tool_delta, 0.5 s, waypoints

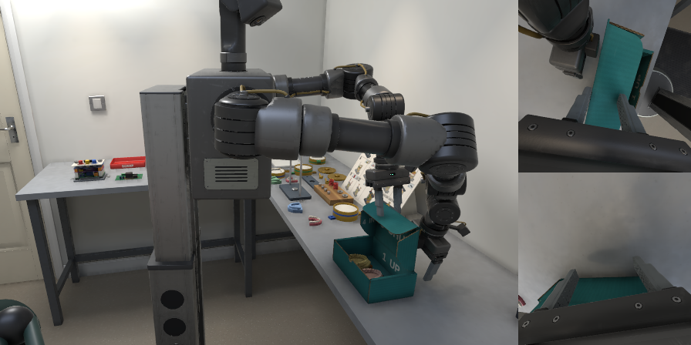R 452 567 882, -7 97 25, 24 26 -94, 90. L 366 420 917, 9 98 -20, -97 3 -25, 43. Base. Camera 624, 0 32 95, 100 0 0

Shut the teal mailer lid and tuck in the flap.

R466503511500501501500 L494553527526500506503 B500500500
